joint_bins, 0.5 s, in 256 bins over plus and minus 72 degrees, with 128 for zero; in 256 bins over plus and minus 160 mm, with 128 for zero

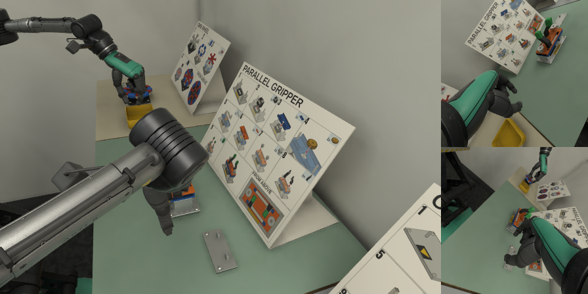R joints 115 75 -103 111 127 -69 -61, 431 -222 988, 5 2 -100, 0 100 2, 32, tips 15 14 125, 15 79 125, 6 43 74, -10 40 66, -21 39 59. L joints 85 93 -71 134 87 -57 13, 417 260 981, 1 0 -100, -87 50 -1, 12, tips 15 -28 124, 15 -66 125, 6 -44 74, -10 -40 66, -22 -39 60. Torso joints 227. Base. Camera 406 -577 1342, 27 79 -55, 95 -31 2

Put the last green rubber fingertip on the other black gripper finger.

126 136 129 125 129 119 120 85 128 128 128 128 128 128 128 128 128 128 128 128 128 128 128 128 128 128 128 128 128 128 31 128 128 128 128 128 128 128 128 128 128 128 128 128 128 128 128 128 128 128
